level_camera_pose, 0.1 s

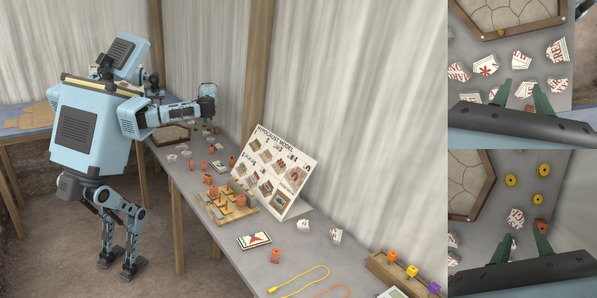R -72 776 1796, 5 100 1, 62 -4 78, 44. L -438 777 1973, 1 100 -1, -100 1 -9, 44. Base. Camera 1738, 2 48 88, 100 -4 0
R482694699505600501562496578044 L391694743501600499400501491044 B500500500

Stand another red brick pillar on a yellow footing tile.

R486695700506600502536496593044 L385695753501600499400501492044
